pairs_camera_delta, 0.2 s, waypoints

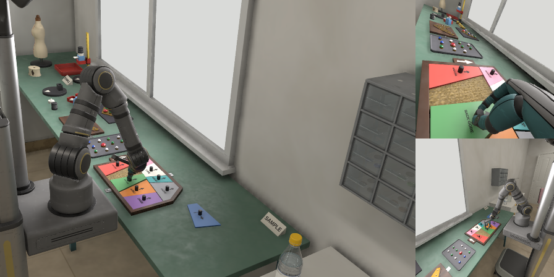R -302 150 1786, -42 74 52, 29 -44 85, 3, tips 13 28 105, 14 50 106, 5 38 52. Base. Camera 1739, 9 -89 -44

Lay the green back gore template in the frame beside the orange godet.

position x=+0 y=+4 z=-1 rotation rx=-0.9 ry=-0.5 rz=+0.8 grip=-3 thumb thumb_x=+1 thumb_y=+11 thumb_z=-3 index index_x=+1 index_y=-11 index_z=-4 middle middle_x=+0 middle_y=-1 middle_z=+1 | base forward=+0 left=-1 turn_left=+0.0
